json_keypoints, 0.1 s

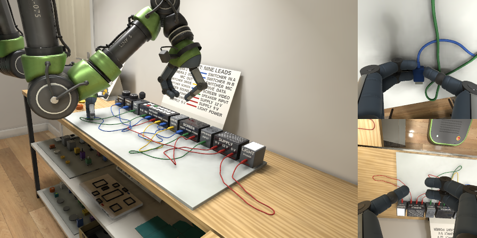R 372 -371 276, -1 1 -100, -19 98 1, 25, tips 0 -22 130, 12 20 131, -12 21 131. L 433 281 11, 0 0 -100, -36 -93 0, 11, tips 0 18 128, 12 -9 129, -12 -12 130. Base. Camera -99 -831 447, 68 66 -33, 71 -70 7
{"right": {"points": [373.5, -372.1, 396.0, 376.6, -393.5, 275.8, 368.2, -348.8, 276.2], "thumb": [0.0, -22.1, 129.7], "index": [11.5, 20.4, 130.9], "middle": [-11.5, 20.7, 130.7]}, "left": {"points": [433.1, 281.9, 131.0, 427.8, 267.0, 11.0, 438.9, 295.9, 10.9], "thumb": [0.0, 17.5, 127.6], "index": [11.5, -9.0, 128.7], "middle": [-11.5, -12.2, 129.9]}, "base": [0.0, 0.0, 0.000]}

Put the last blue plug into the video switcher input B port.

{"right": {"points": [373.7, -372.0, 396.3, 376.8, -393.2, 276.0, 368.4, -348.6, 276.5], "thumb": [0.0, -21.8, 129.6], "index": [11.5, 20.3, 131.0], "middle": [-11.5, 20.8, 130.6]}, "left": {"points": [433.0, 282.2, 129.5, 429.9, 272.9, 9.5, 437.0, 291.6, 9.6], "thumb": [0.0, 1.5, 118.6], "index": [11.5, 1.0, 123.7], "middle": [-11.5, 0.8, 122.7]}, "base": [-0.1, 0.0, 0.000]}
